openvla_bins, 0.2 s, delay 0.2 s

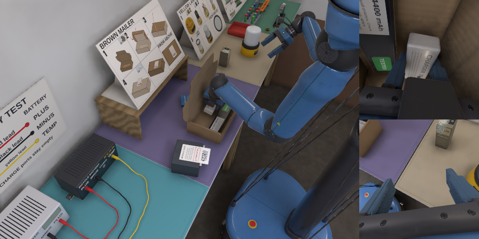R 452 -363 1470, -72 53 45, -14 -74 66, 94. L 156 -73 1360, -1 30 95, -87 -48 14, 45. Base. Camera 1012, 1 -66 -75

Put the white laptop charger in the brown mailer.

128 128 128 128 128 128 255 128 128 128 128 128 128 162 128 128 128
